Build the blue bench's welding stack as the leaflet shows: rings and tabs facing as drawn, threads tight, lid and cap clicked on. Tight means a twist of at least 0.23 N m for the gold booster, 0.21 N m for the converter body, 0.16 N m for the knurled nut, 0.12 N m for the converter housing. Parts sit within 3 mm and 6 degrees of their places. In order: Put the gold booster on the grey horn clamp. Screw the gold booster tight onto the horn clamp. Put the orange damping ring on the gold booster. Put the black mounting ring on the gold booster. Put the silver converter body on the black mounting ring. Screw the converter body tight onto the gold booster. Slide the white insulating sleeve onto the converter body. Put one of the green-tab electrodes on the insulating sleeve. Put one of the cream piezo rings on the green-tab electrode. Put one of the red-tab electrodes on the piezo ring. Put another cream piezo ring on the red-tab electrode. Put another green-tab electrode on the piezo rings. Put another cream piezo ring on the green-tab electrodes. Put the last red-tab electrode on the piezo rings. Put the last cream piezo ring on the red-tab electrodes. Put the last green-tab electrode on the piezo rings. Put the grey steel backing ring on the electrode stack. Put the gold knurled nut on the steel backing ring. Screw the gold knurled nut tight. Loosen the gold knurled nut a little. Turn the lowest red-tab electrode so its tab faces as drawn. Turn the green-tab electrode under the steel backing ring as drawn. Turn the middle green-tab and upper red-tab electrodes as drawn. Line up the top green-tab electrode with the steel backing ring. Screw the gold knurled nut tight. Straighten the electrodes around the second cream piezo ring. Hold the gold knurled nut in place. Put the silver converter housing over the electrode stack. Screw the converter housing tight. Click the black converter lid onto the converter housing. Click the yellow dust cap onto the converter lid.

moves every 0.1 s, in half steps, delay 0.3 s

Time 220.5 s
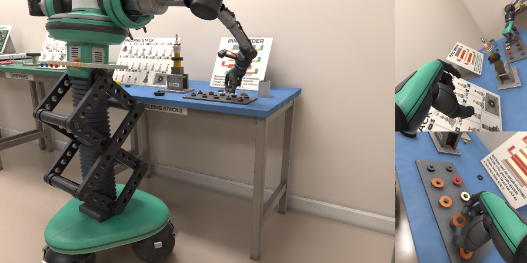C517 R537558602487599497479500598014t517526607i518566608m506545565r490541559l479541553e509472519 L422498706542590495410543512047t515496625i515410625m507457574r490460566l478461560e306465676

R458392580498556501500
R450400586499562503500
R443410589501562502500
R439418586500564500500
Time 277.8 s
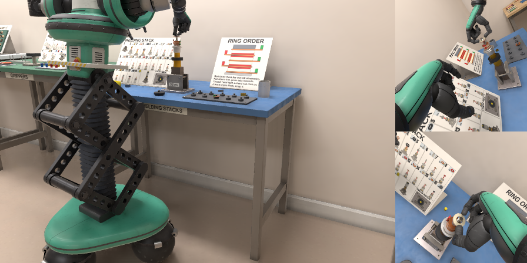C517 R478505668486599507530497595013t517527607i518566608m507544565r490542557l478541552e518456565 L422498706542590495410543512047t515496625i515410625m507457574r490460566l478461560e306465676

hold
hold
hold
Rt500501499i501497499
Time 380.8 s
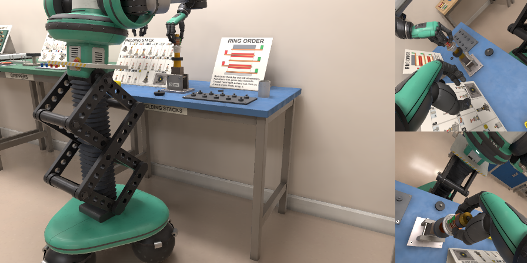C517 R477507668500600500426500432025t515526624i524566626m506565625r490541558l478541553e501461606 L422498706500600500420500561036t515479624i524427626m506428625r490460566l479461560e334480693

R500500500500510500500
hold
hold
Rt500505499r500501499
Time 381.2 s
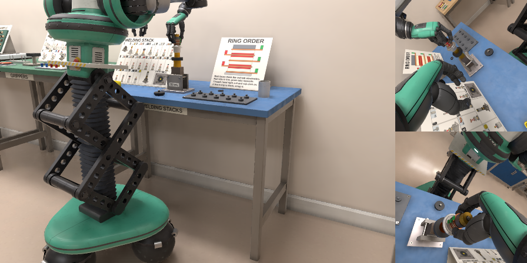C517 R477507668500600500424500434025t515526624i524566626m506565625r490541558l478541553e501462606 L422498706500600500420500561036t515479624i524427626m506428625r490460566l479461560e334480693

Rt500502500i500499500m500499500
Rt500499500i500501500m500501500r500499500
Rt500499500i500502500m500502500r500499500
Rt500498500i500502500m500502500
Rt500498500i500503500m500503500
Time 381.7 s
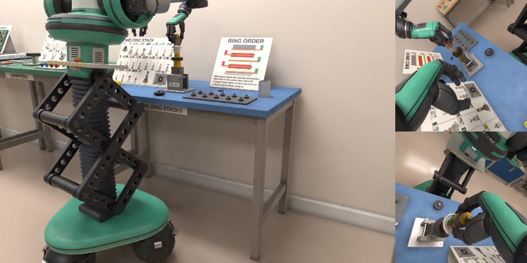C517 R477507668500600500423500436026t515525625i524567626m506566626r490542557l478541552e501462606 L422498706500600500420500561036t515479624i524427626m506428625r490460566l479461560e334480693

Rt500495500i500506500m500506500r500500501l500500501
Rm500506500r500499504l500500503
Rl500500503
Rl501498505
Rr500500502l501498503
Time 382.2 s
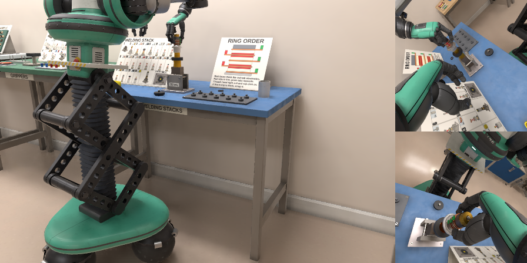C517 R477507668500600500423500436033t515522625i524571626m507570626r490541558l478541553e501462606 L422498706500600500420500561036t515479624i524427626m506428625r490460566l479461560e334480693

Rr500500502l501499503
Rr500500502
Rr500500502
Rr500500502
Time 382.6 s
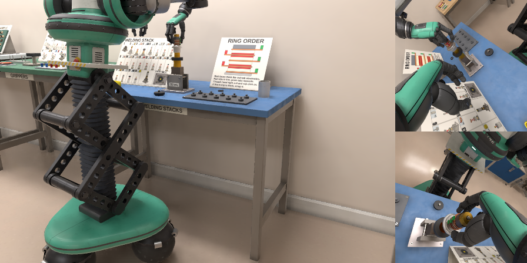C517 R477507668500600500423500436040t515519625i524574626m507574626r490540563l479539559e501462606 L422498706500600500420500561036t515479624i524427626m506428625r490460566l479461560e334480693

R500498500500502500500r500500502
R500492500500508500500
R500486500500514500500
R499482498500516500500
R499484498500516500500t500504500i500496500m500496500
R500490500500512500500t500506500i500494500m500494500
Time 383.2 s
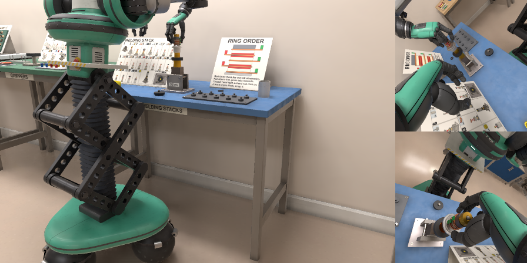C517 R477506668500600500421500439040t515519625i524574626m507574626r490540566l479539559e502461605 L422498706500600500420500561036t515479624i524427626m506428625r490460566l479461560e334480693

R500496500i500494500m500494500
Rt500505500i500494500m500494500
Rt500505500i500494500m500494500
Rt501500500i500498500m500494500
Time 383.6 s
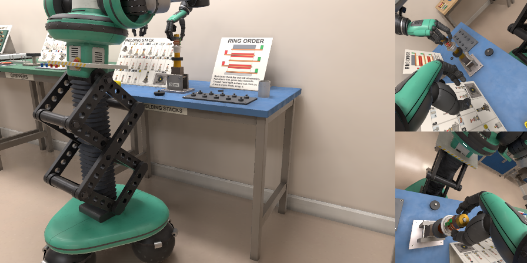C517 R477503668500600500416500446033t515522625i524571626m507571626r490540566l479539559e503461603 L422498706500600500420500561036t515479624i524427626m506428625r490460566l479461560e334480693

Rt500502499i499497499m500498499
Rt501508498i499495498m500498498r500500499l500500499
Rt501510498r500500497l500500497
Rt501508498m500497499
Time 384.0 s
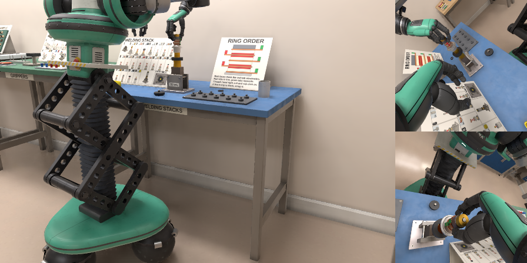C517 R477503668500600500415500447026t515524625i524566626m507564626r490540566l479539559e503461603 L422498706500600500420500561036t515479624i524427626m506428625r490460566l479461560e334480693

Rr500500497l501500497
Rr500500497
Rl500501498
hold
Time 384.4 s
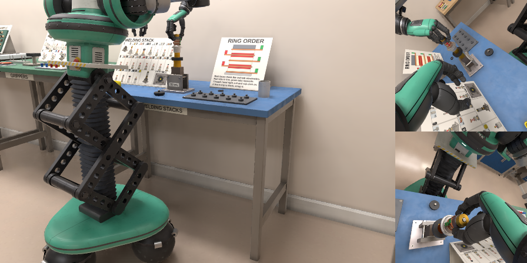C517 R477503668500600500415500447024t515526624i524565625m507565625r490540563l479539557e503461603 L422498706500600500420500561036t515479624i524427626m506428625r490460566l479461560e334480693

Rt500507499r500501498l500501498
R500498500500498500500
R500498500500484500500
R500498500500472500500r500501499
R500500500500478500500
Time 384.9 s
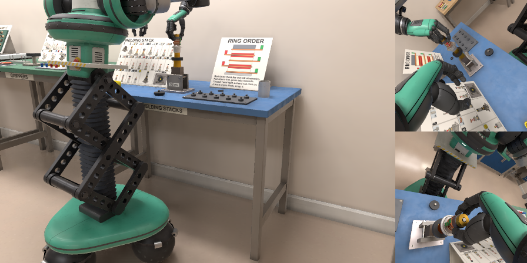C517 R477503668500600500415500447024t515526624i524565625m507564625r490540560l479540554e503461603 L422498706500600500420500561036t515479624i524427626m506428625r490460566l479461560e334480693

hold
hold
Rt501505499i500497500m500498499
R499500498t500502500i500499500m500499500
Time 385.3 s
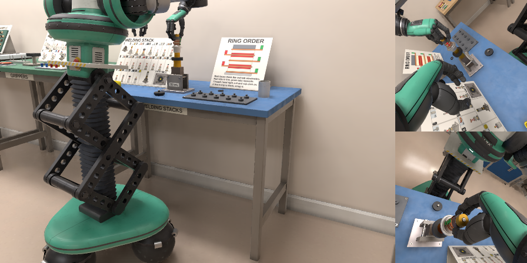C517 R477503668500600500424500435024t514526624i524565625m507564625r490541558l479541553e501461606 L422498706500600500420500561036t515479624i524427626m506428625r490460566l479461560e334480693

Rt500499500i500501500m500501500
Rt500499500m500501500
Rt500498500i500502500m500502500
Rt500498500i500503500m500503500
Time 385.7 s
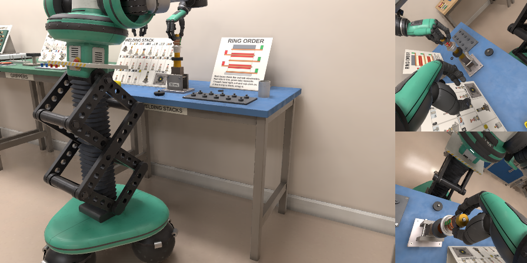C517 R477503668500600500424500435025t514525625i524566626m507565626r490541558l479541553e501461606 L422498706500600500420500561036t515479624i524427626m506428625r490460566l479461560e334480693

Rt500494500i500506500m500507500r500500501l500500501
Rt501490500i500511500m500512500r500498503l500498502
R500498500500518500500t501487500i500514500m500515500r500498503l501498503e510494485
R500498500500552500500t501491500r500498503l501498503
R500496500502580499500t500496500r500500502l500500502
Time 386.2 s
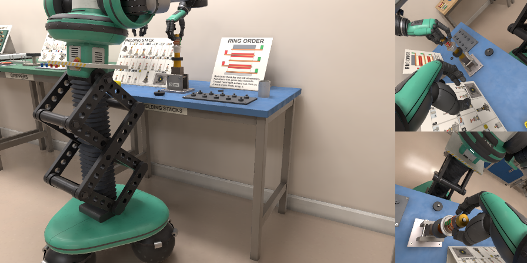C517 R477503668500600500424500435036t514520625i524571626m507571626r490541559l479541554e501461606 L422498706500600500420500561036t515479624i524427626m506428625r490460566l479461560e334480693

R502498499501592502500m500501500r500500502l500500502e550500427
R500498500501594502500r500500502
R500498500501594502500r500500502l500500502
R497496499503572501500e529492435
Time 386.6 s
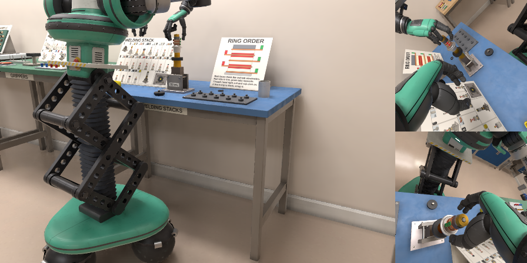C517 R477503668501600500405501470058t515510625i524584626m507584626r490539563l479539557e508460596 L422498706500600500420500561036t515479624i524427626m506428625r490460566l479461560e334480693

R499498498501536502500r500501501
R500498500501510502500
hold
hold
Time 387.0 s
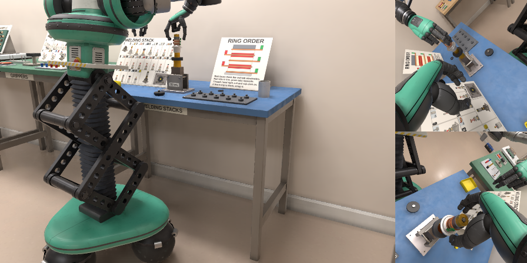C517 R477503668501600500403501525058t515510625i524584626m507584626r490539565l479539559e514459584 L422498706500600500420500561036t515479624i524427626m506428625r490460566l479461560e334480693

R495500496
R491500492
R490500494
R491500501
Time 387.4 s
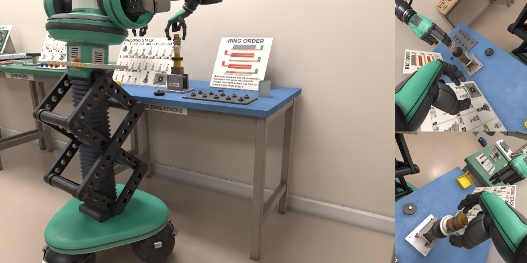C517 R477503668500600500404500527058t515510625i524584626m507584626r491540565l479539559e514459583 L422498706500600500420500561036t515479624i524427626m506428625r490460566l479461560e334480693

hold
R496500500
R496498500
hold
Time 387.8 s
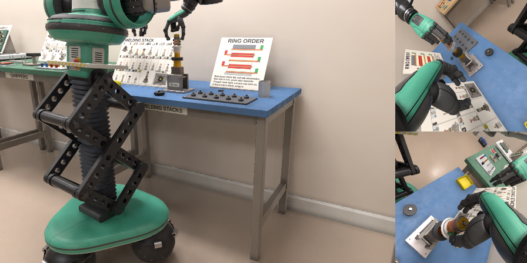C517 R475503668500600500404500527058t515510625i524584626m507584626r491540565l479539559e514459583 L422498706500600500420500561036t515479624i524427626m506428625r490460566l479461560e334480693

hold
hold
R500500500
hold
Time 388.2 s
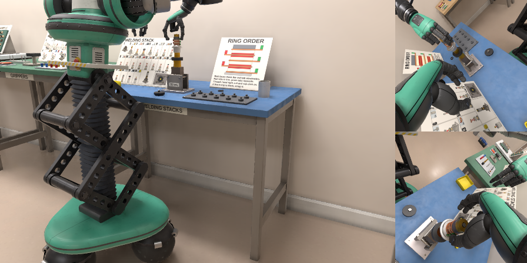C517 R474503668500600500404500527059t515510625i524584626m507584626r491540565l479539559e514459583 L422498706500600500420500561036t515479624i524427626m506428625r490460566l479461560e334480693

R505500497
R509498495
R512496500
R510492506500496500500
R506486506500478500500
R501480502500454500500t500502500i500497500m500497500e480490542
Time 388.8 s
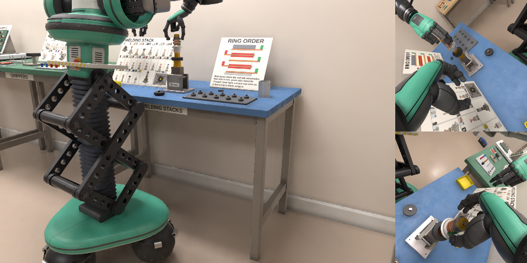C517 R476502667500600500404500527059t515510625i524584626m507584626r491540565l479539559e515459583 L422498706500600500420500561036t515479624i524427626m506428625r490460566l479461560e334480693

R498480501499432498500t500505500i500495500m500495500
R498482501499420498500m500494500
R499492498500416500500t500504500i500495500m500494500
R499496498500420500500t500506500i500495500m500494500e457496562
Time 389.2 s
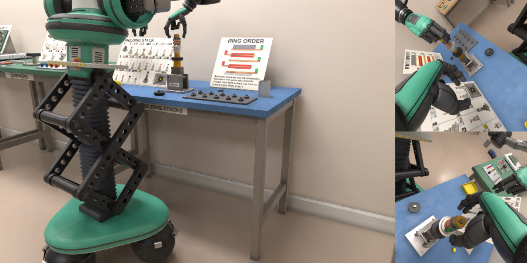C517 R477500668500600500400500505056t515511625i524582626m507582626r491540565l479539559e513459587 L422498706500600500420500561036t515479624i524427626m506428625r490460566l479461560e334480693

R499500498499424498500t500504500i500494500m500494500
R501500497499434498500t500504500i500495500
R500498500499458498500t500504500
Rt500507499i499496499m499496499
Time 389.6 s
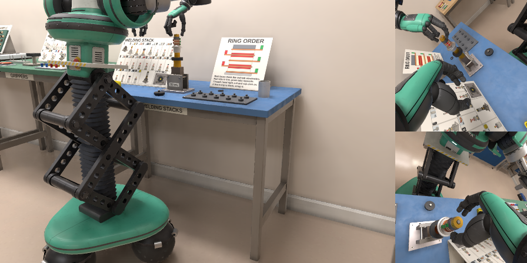C517 R477498668500600501417500445041t515518625i524574626m507573626r491540565l479539559e502458604 L422498706500600500420500561036t515479624i524427626m506428625r490460566l479461560e334480693

Rt500502500i500499500m500500499
R501500497500500500500t500501500m500501500
Rt500499500i500501500
hold
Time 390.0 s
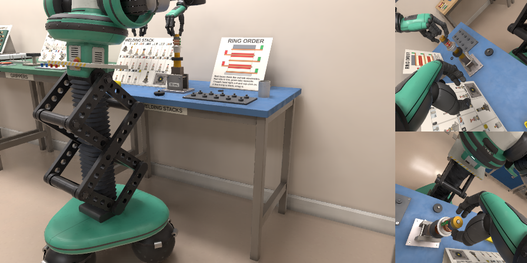C517 R477498668500600500428500430031t515524624i524570625m506569625r491540565l479539559e499458607 L422498706500600500420500561036t515479624i524427626m506428625r490460566l479461560e334480693

Rt500503500i500497500m500497500
Rt500505500i500496500m500495500
Ri500495500m500495500
Rt500504500i500495500m500495500
Rt500499500i500495500m500495500
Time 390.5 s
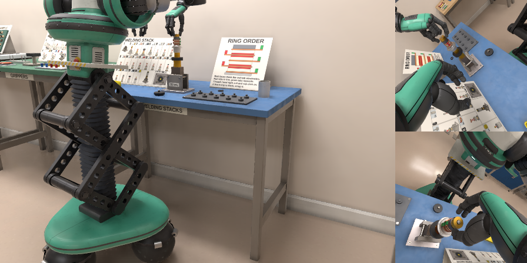C517 R477498668500600500429500430030t515524624i524569625m506569625r491540565l479539559e499458607 L422498706500600500420500561036t515479624i524427626m506428625r490460566l479461560e334480693

Ri500495500m500495500
Ri500495500m500494500
Rt500507499i499498499m500497499
Rt501518495i498494497m499494496r499501498l500501498
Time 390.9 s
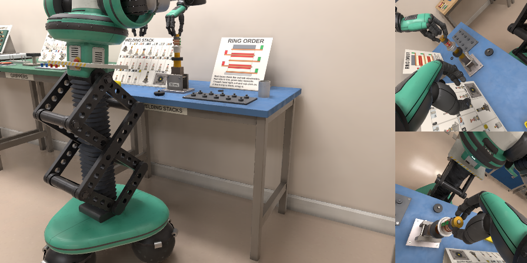C517 R477498668500600500428500430022t515526625i524563626m506563626r491540565l479539559e499458607 L422498706500600500420500561036t515479624i524427626m506428625r490460566l479461560e334480693

Rt503527491i498489496m499490494r500500497l501500497
Rt503527491i498488496m499488494r500500497l501501497
Ri498487495m500487494r500500497l501501498
Rr500500497l500501498
